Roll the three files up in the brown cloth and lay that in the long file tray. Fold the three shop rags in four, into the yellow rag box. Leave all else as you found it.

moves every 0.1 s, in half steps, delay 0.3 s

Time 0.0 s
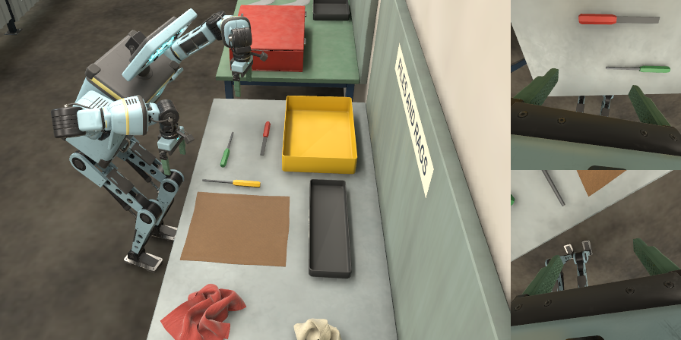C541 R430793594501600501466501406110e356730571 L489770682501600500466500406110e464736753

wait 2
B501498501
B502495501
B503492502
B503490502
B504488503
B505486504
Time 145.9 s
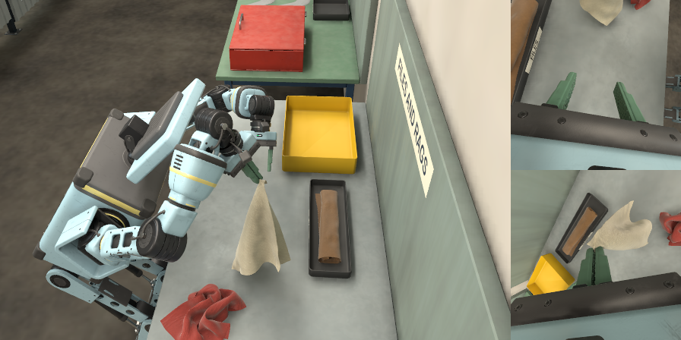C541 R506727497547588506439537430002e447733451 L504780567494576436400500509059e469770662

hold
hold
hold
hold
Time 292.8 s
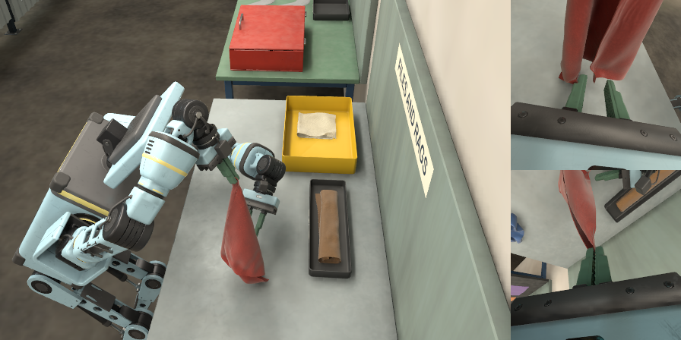C541 R491723492545588488551485585002e428723453 L496792505468556424408500539028e468787604

L494510489
L494508491
hold
hold
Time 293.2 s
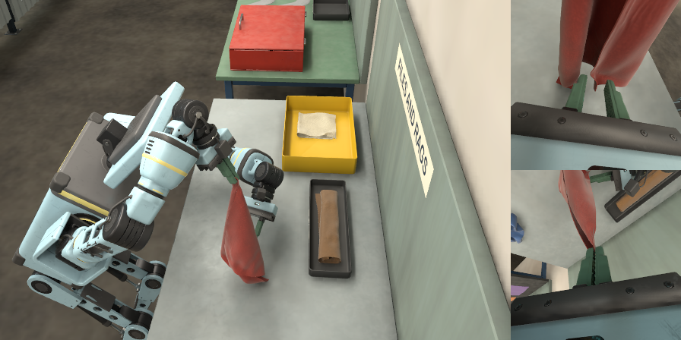C541 R491723492545588488551485585002e428723453 L494795501468556424408500539025e468788602

hold
hold
hold
L500500500500500500494
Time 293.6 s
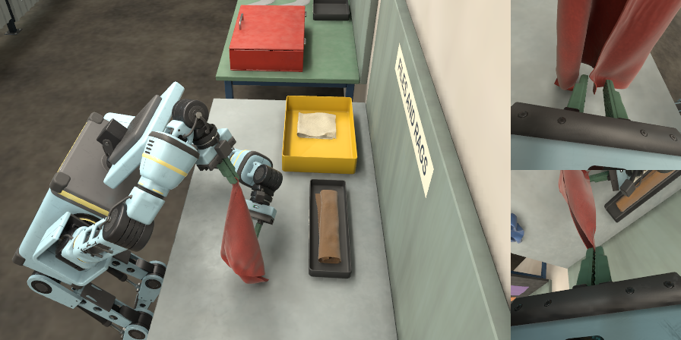C541 R491723492545588488551485585002e428723453 L493796500468556424408500539025e468789601

hold
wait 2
L500502498500500500493
hold
hold
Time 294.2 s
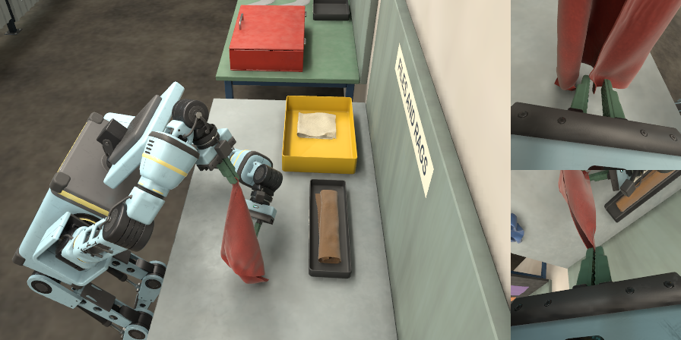C541 R491723492545588488551485585002e428723453 L494796500468556424408500539019e468789601

hold
L500500500500500500496
hold
hold
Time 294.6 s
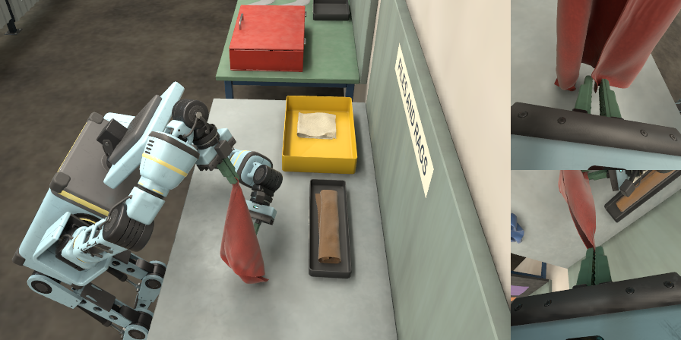C541 R491723492545588488551485585002e428723453 L493796500468556424408500539012e468789601

hold
L500500498500500500495
L500500498500500500493
hold
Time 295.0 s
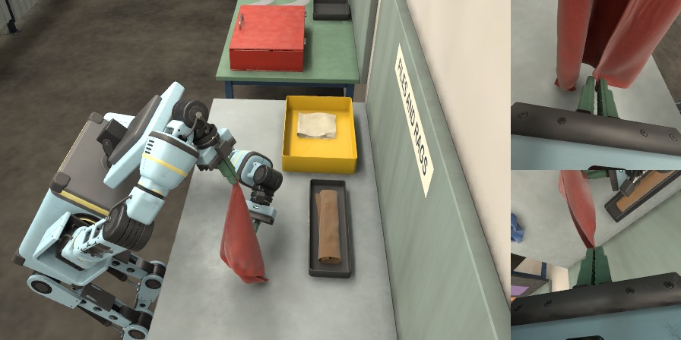C541 R491723492545588488551485585002e428723453 L493796500468556424408500539006e468789601

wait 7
L501488516502498500500e502488520
L503476530503494497500
L502472536505494497500
L502472536506494499500
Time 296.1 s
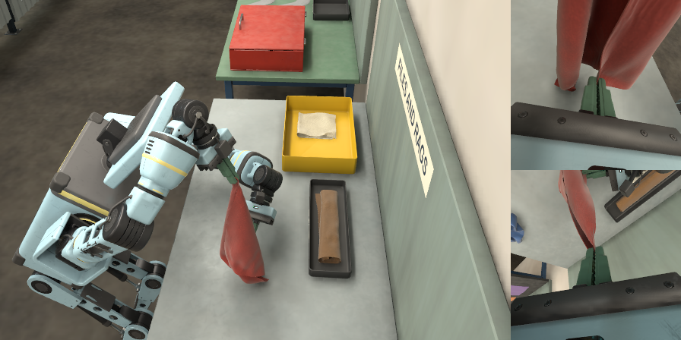C541 R491723492545588488551485585002e428724453 L493796500468556424408500539001e468788603

L503472534506494499500
L503476532506496499500
L500486520504498499500
hold
